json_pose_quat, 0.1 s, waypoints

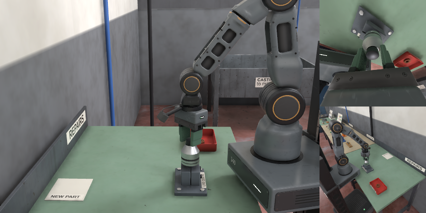R 320 -69 156, 0 -1 -100, 47 -88 1, 38. Base. Camera 611 922 603, -18 -93 -31, -98 20 -1
{"arm": {"position": [0.320, -0.069, 0.156], "rotation": [0.003, 0.971, 0.241, 0.000], "gripper": 0.038}, "base": [0.000, 0.000, 0.000]}

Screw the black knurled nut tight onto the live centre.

{"arm": {"rotation": [0.001, 0.826, 0.563, 0.000]}, "base": [0.001, 0.000, 0.000]}
